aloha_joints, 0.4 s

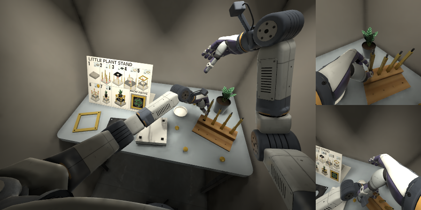R joints 57 12 -16 100 41 -101 46, 620 -81 1212, 0 53 -85, 100 0 0, 96, tips 15 -12 123, 21 106 124, 4 106 125, -13 107 122, -28 104 102. L joints 46 -1 -47 64 53 -51 25, 612 -164 933, -25 -57 -78, -91 40 0, 3, tips 15 -32 124, 16 -56 125, 6 -44 66, -9 -40 59, -20 -39 56. Torso joints 771. Base. Camera 127 15 1480, 65 13 -75, 19 -98 0
[0.808, -0.017, -0.815, 1.114, 0.924, -0.892, 0.437, 0.03, 0.015, -0.032, 0.124, 0.016, -0.056, 0.125, 0.006, -0.044, 0.066, -0.009, -0.040, 0.059, -0.020, -0.039, 0.056, 0.994, 0.216, -0.287, 1.737, 0.715, -1.756, 0.809, 1.00, 0.015, -0.012, 0.123, 0.021, 0.106, 0.124, 0.004, 0.106, 0.125, -0.013, 0.107, 0.122, -0.028, 0.104, 0.102, 0.771, 0.000, 0.000, 0.000]

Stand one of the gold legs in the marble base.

[0.799, 0.008, -0.810, 1.180, 0.887, -0.915, 0.503, 0.00, 0.016, -0.043, 0.121, 0.018, -0.045, 0.121, 0.006, -0.044, 0.066, -0.010, -0.040, 0.059, -0.020, -0.039, 0.056, 0.995, 0.215, -0.288, 1.739, 0.715, -1.757, 0.811, 1.00, 0.015, -0.012, 0.123, 0.021, 0.106, 0.124, 0.004, 0.106, 0.125, -0.013, 0.107, 0.122, -0.028, 0.104, 0.102, 0.771, 0.000, 0.000, 0.000]
